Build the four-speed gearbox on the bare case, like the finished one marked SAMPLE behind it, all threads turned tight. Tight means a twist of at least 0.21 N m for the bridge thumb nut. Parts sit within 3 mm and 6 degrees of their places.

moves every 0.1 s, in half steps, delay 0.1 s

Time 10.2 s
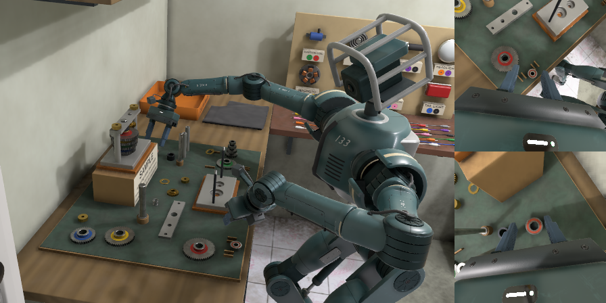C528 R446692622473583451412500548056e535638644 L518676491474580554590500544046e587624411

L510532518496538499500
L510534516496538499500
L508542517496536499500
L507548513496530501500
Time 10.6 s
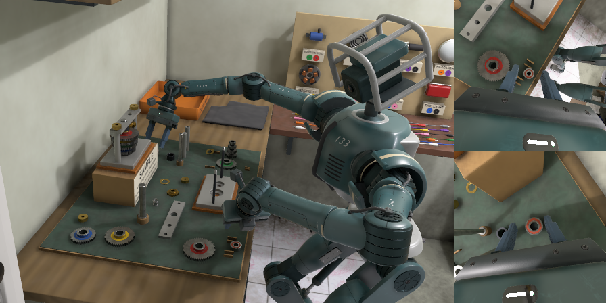C528 R446693622473583451412500548056e535637644 L520683494490582557598500517046e579625413

L504542507498518500500
L503534503500508500500
L500518500
hold
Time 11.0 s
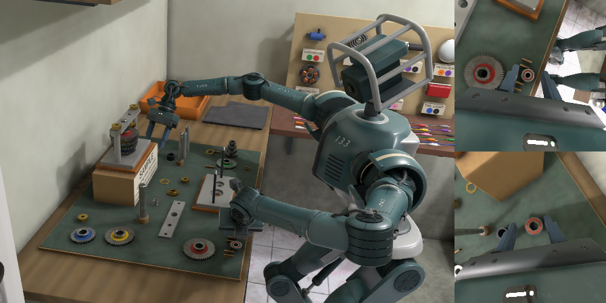C528 R446693622473583451412500548056e535637644 L520692497499583556600500502046e574628415

hold
L500500500
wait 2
L500506500500500500495
L500514500
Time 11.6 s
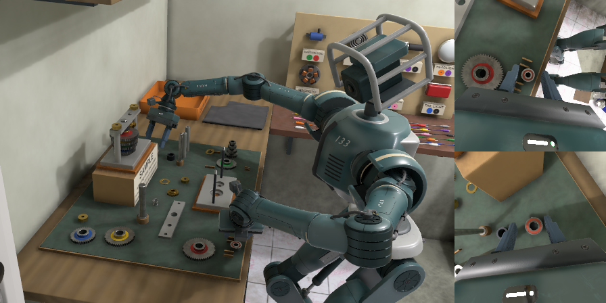C528 R446693622473583451412500548056e535637644 L521692496499583556600500502046e574628415

L500526500
L500534502
L500530502e489502506
L500520500e491498506
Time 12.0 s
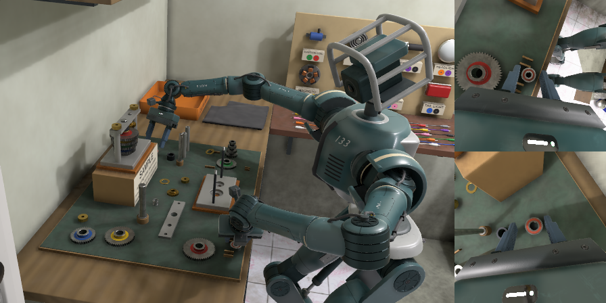C528 R446693622473583451412500548056e535637644 L520697497499583556600500502041e573630416

L498508500498500500500e495500503
L500504500e498502500
hold
hold
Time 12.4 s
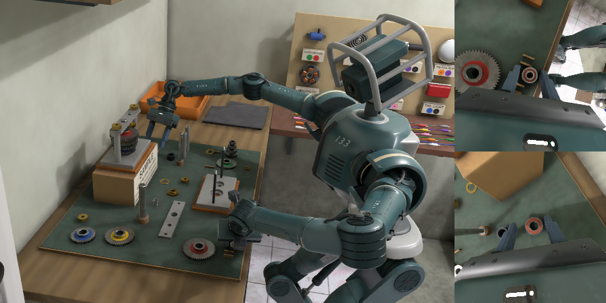C528 R446693622473583451412500548056e535637644 L520700497499583556600500503041e572630416

L500500500500500500460
hold
hold
hold
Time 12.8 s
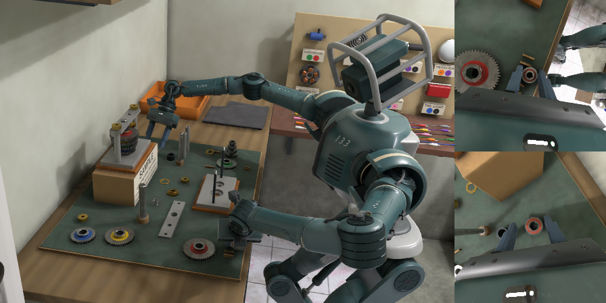C528 R446693622473583451412500548056e535637644 L520700497499583556600500503031e572630416

L500498500
L500486500
L501470504500498500500
L504450518500490500500
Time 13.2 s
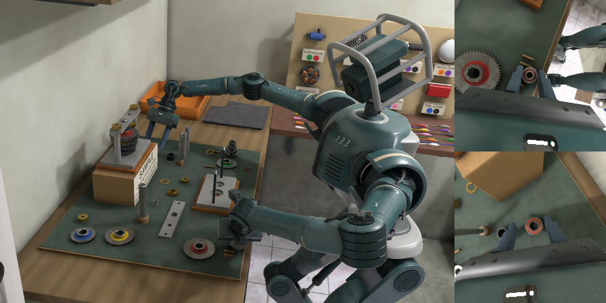C528 R446693622473583451412500548056e535637644 L520698497498583556600500503030e572630416

L510440535500480500500
L516452552500470500500
L518474564500462500500e485450524
L517490566502460500500e473444537
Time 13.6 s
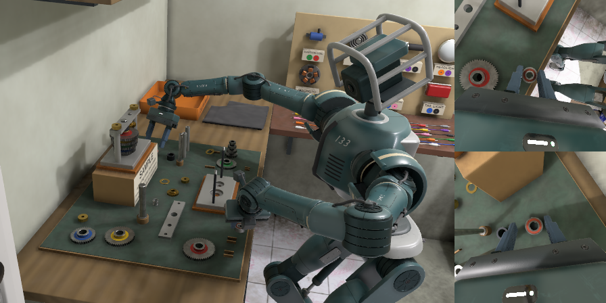C528 R446693622473583451412500548056e535637644 L523688505489583554598500519030e573624417

L515496568502460500500e464454541
L511498567500460500500e453468547
L507498570500458500500e442484554
L501500569502458500500
